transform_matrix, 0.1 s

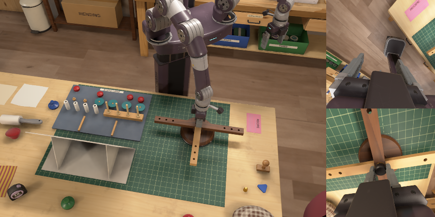R 441 -143 99, -1 0 -100, -83 56 0, 32. L 286 345 313, 0 0 -100, 0 -100 0, 94. Base. Camera 1167 -665 1311, -57 25 -78, 42 91 -1
right matrix: -0.562 -0.827 -0.005 0.441 -0.827 0.562 -0.005 -0.143 0.007 0.002 -1.000 0.099; gripper: 0.032
left matrix: 1.000 0.000 -0.002 0.286 0.000 -1.000 -0.001 0.345 -0.002 0.001 -1.000 0.313; gripper: 0.094
base: 0.000 0.000 0.000

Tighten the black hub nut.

right matrix: -0.836 -0.549 -0.008 0.441 -0.549 0.836 -0.003 -0.143 0.008 0.002 -1.000 0.099; gripper: 0.000
left matrix: 1.000 0.000 -0.001 0.285 0.000 -1.000 0.000 0.345 -0.001 0.000 -1.000 0.313
